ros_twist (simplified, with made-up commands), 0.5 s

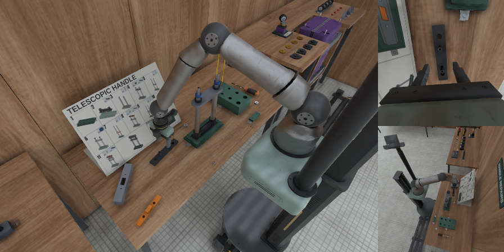R 518 246 763, 0 0 -100, -99 -12 0, 56. Base. Camera -45 653 1633, 46 -49 -74, -72 -69 0

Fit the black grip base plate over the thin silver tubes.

twist: {linear: {x: 0.000, y: 0.001, z: -0.078}, angular: {x: 0.00, y: 0.00, z: 0.00}}
gripper: {position: 0.056}
cmd_vel: {linear: {x: 0.000, y: 0.000}, angular: {z: 0.000}}
